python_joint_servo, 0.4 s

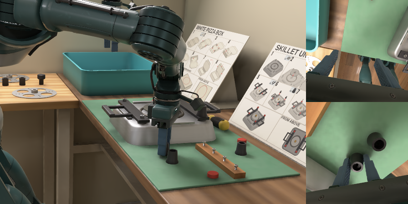R joints 84 48 -110 110 -103 68 -79, 404 -204 823, 0 0 -100, -59 -80 0, 29. L joints 100 67 -94 116 -84 93 -132, 401 296 1011, 1 -1 -100, 0 -100 1, 80. Torso joints 401. Base. Camera -54 -1245 1241, 36 90 -25, 93 -36 6
right.servo_j([1.461, 0.839, -1.918, 1.916, -1.797, 1.195, -1.372])
right.gripper.move(0.029)
left.servo_j([1.746, 1.178, -1.632, 2.019, -1.469, 1.623, -2.299])
left.gripper.move(0.080)
torso.move(0.401)
base.move(0.000, 0.000, 0.000)

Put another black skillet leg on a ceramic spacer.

right.servo_j([1.592, 0.749, -1.852, 1.978, -1.658, 1.321, -1.326])
right.gripper.move(0.000)
left.servo_j([1.745, 1.178, -1.633, 2.019, -1.470, 1.621, -2.299])
